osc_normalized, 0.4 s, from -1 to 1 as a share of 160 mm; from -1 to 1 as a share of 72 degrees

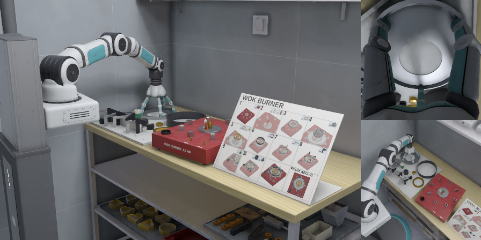R 687 375 23, 0 0 -100, 31 -95 0, 158, tips 0 -95 144, 90 -29 144, 55 76 145, -55 76 144, -90 -29 144. Base. Camera -443 -1584 626, 53 80 -28, 84 -55 -1

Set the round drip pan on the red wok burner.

[0.001, 0.007, 0.090, 0.000, 0.000, 0.000, -1.00, 0.000, 0.000, 0.000, 0.000, 0.000, 0.000, 0.000, 0.000, 0.000, 0.000, 0.000, 0.000, 0.000, 0.000, 0.000, 0.000, 0.000, 0.000]
